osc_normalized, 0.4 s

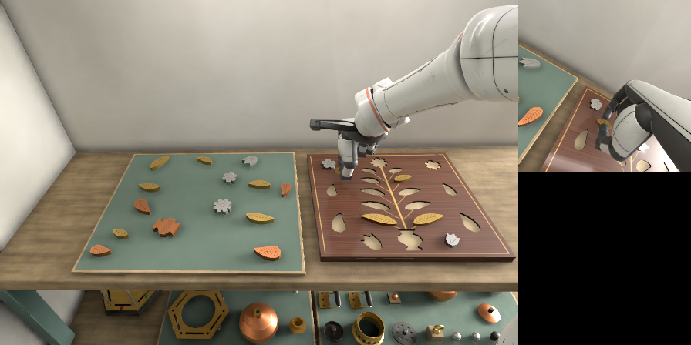R 645 166 53, -1 3 -100, 100 8 -1, 4, tips 24 48 155, 26 81 157, 9 64 89, -15 61 79, -31 59 72. Base. Camera -35 213 605, 74 19 -65, 22 -97 -4

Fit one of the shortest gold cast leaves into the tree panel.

[0.249, -0.333, -0.055, 0.003, 0.010, -0.259, 1.00, 0.000, 0.000, 0.000, 0.000, 0.000, 0.000, 0.000, 0.000, 0.000, 0.000, 0.000, 0.000, 0.000, 0.000, 0.000, 0.000, 0.000, 0.000]
